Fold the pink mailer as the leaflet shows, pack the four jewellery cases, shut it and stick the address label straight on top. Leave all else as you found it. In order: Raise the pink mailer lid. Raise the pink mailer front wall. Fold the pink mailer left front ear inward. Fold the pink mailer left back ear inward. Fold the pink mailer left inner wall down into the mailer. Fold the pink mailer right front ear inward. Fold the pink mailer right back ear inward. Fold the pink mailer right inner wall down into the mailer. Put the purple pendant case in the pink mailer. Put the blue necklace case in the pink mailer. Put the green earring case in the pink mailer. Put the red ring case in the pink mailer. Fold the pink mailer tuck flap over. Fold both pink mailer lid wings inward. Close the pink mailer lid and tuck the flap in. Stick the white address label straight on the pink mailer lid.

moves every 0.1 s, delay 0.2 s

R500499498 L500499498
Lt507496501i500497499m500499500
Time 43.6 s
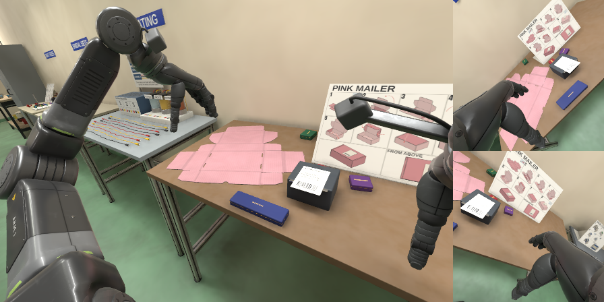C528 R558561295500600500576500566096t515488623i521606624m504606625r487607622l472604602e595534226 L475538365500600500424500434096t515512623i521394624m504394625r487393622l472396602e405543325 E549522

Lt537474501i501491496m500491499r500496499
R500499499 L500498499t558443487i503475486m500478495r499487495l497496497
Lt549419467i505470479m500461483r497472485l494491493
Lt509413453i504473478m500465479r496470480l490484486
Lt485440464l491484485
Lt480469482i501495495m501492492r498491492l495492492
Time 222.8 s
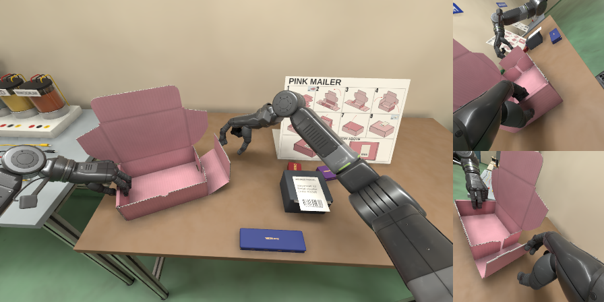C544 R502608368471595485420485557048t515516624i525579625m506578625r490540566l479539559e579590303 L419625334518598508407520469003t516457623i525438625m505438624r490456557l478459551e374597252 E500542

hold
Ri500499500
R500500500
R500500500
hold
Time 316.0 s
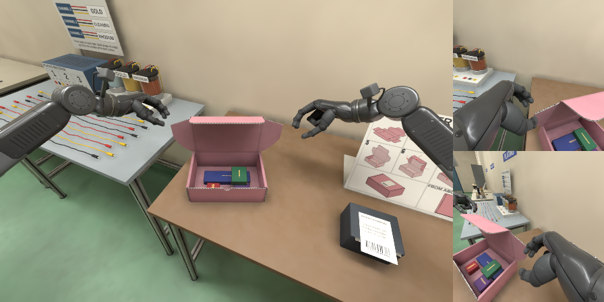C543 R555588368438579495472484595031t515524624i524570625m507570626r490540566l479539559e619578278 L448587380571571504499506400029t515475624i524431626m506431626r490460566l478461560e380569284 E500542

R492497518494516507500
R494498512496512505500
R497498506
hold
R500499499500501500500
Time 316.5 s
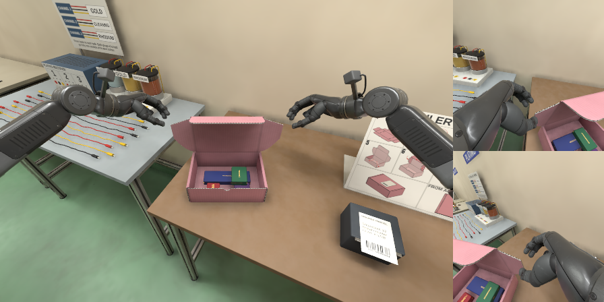C543 R552587377430571504498493600031t515524624i524570625m507570626r490540566l479539559e616578282 L449587380571571504499506400029t515475624i524431626m506431626r490460566l478461560e380569284 E500542

hold
R500499498500500500500
hold
R501499499
hold
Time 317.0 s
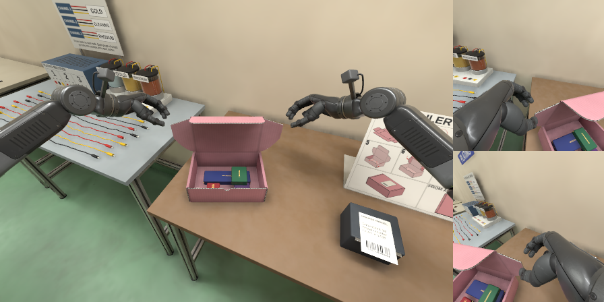C543 R551587378429570505502494600031t515524624i524570625m507570626r490540566l479539559e616578282 L449587380571571504499506400029t515475624i524431626m506431626r490460566l478461560e380569284 E500542

hold
hold
L501499498
hold
hold
hold
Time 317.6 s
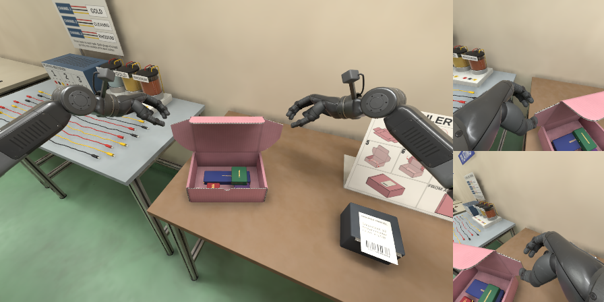C543 R552587378429570505501494600031t515524624i524570625m507570626r490540566l479539559e616578282 L449587380571571504499506400029t515475624i524431626m506431626r490460566l478461560e380569284 E500542

R491509499t500505500i500496500m500495500 L509508498t500496500i500505500m500504500
R481518499501500500500 L518517497t501491498i499506498m500505498r500500499l501500499
R475524500501499500500i500496500 L524524497501500500500t500499500i500503500m500502500r500500501l501500500
R476521500t500503499i500499500m500498499 L523522497t500496499i499503499m500503499r499500500
R484514500501500500500t501510497i499496499m499495498r500500498l500500498 L516514498t501486496i499508498m500507498r500500498l500500498
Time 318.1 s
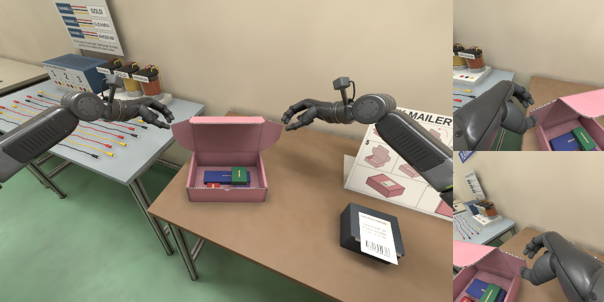C543 R547592378429571505501494600023t515528624i524566625m507566626r490540566l479539559e615580282 L453591379571571504499506400019t516469623i524436625m506435624r490460565l479461559e380571285 E500542

R493505499t500501500i500499500m500498500r500501500l500499500 Lt500500501i500501500m500501500r500499500l500501500
Rt500505499i500497499m500497499r500500499l500500499 L501500498t500493498i500503499m500504499r500500499l500500499
Rt500509498i500495499m500495499r500500497l501500498 Lt499509503i501495502m500496502r500500502l500500501
Rt499496501i500501501m500502501r500500501l500500501 Lr500500501
Rt499498502i500499501m500498501 Lt499501502i500502501m500503501r500500501
